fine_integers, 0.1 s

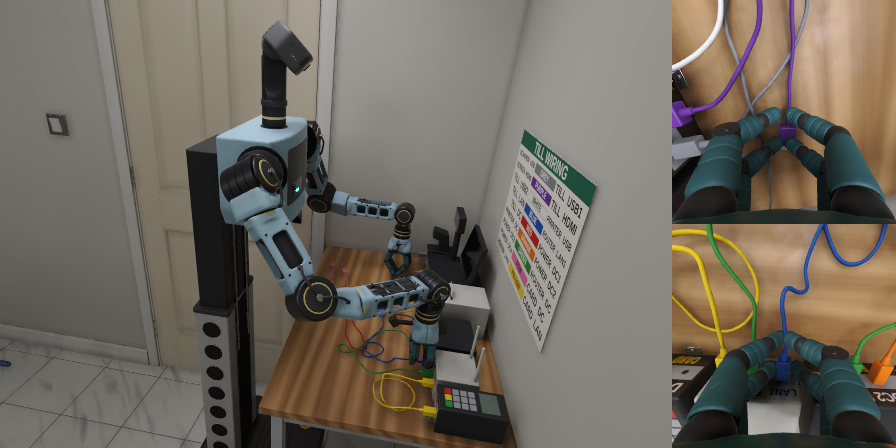R 486 -156 48, 1 -1 -100, -6 100 -1, 0, tips 19 -4 131, 19 5 131, -19 13 131, -19 -14 130. L 412 321 30, -2 -7 -100, -97 23 0, 3, tips 19 8 131, 19 -11 131, -19 -9 131, -19 9 130. Base. Camera 368 -1021 798, -13 90 -41, 98 17 6
48615,-15615,4764,-1005,31305,-97,0,1930,-429,13148,1857,540,13082,-1857,1256,13058,-1857,-1366,13037,41200,32099,2980,19108,-24189,726,285,1869,847,13096,1857,-1058,13085,-1857,-859,13097,-1857,867,13020,0,0,0

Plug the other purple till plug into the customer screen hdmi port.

49344,-15582,4929,-994,31200,-61,0,1896,2575,10958,1857,-3436,9786,-1857,-2803,10063,-1857,2613,10155,40883,32073,2860,18711,-24512,680,30,1869,347,13096,1857,-658,13085,-1857,-359,13097,-1857,567,13120,9,1,2
